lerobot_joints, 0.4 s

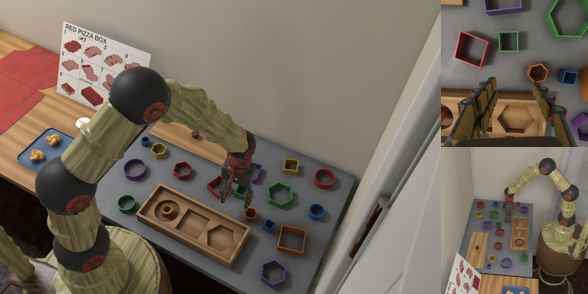R joints 34 7 37 104 1 33 -30, 422 -256 95, -1 2 -100, -8 -100 -1, 62. Torso joints 264. Base. Camera -272 -452 1253, 59 21 -78, 34 -94 0
{"j1.pos": 33.6, "j2.pos": 6.9, "j3.pos": 36.6, "j4.pos": 103.9, "j5.pos": 1.0, "j6.pos": 33.3, "j7.pos": -30.0, "grip.pos": 47, "t1.pos": 263.9, "forward.pos": 0.0, "left.pos": 0.0, "turn_left.pos": 0.0}

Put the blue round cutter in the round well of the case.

{"j1.pos": 39.6, "j2.pos": 16.9, "j3.pos": 33.0, "j4.pos": 91.7, "j5.pos": 0.2, "j6.pos": 38.9, "j7.pos": -33.8, "grip.pos": 47, "t1.pos": 263.9, "forward.pos": 0.0, "left.pos": -0.1, "turn_left.pos": 0.0}
